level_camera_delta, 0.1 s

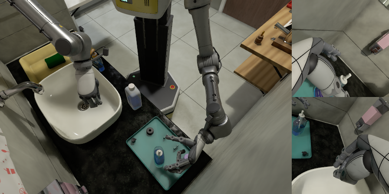R -225 609 363, 0 100 1, 8 0 -100, 3, tips 17 41 134, 26 60 135, 7 60 135, -11 44 72. L 57 697 171, -97 24 8, 7 -4 100, 103, tips 9 9 133, 25 -112 135, 6 -107 135, -11 -43 71. Base. Camera 856, -4 85 52, 100 4 0

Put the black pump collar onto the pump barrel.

R500500500t500500500m500500500r500500500 L500500500500500500501t500500500i500500500m500495500r500500500 B500500500
